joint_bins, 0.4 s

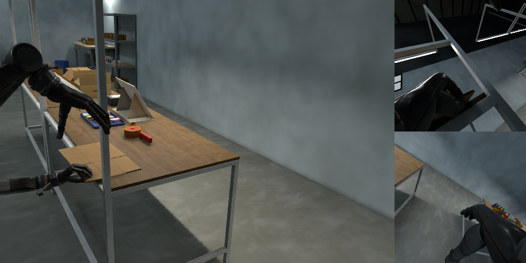R joints 133 67 -83 107 -91 93 -140, 438 -323 1203, 9 0 -100, 100 0 9, 96, tips 15 -12 123, 21 106 124, 4 106 125, -13 107 122, -28 104 102. L joints -12 2 14 99 135 -43 -126, 444 221 788, 90 -32 -29, -27 12 -96, 3, tips 13 -39 124, 16 -57 125, 3 -58 124, -13 -57 121, -27 -55 109. Torso joints 243. Base. Camera 439 -1172 1491, 34 88 -32, 94 -34 5

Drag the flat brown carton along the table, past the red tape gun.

128 128 128 128 128 128 128 255 128 128 128 128 128 128 128 128 128 128 128 128 128 128 128 143 156 119 109 130 105 152 0 128 128 128 128 128 128 128 128 128 128 128 128 128 128 128 128 128 128 128
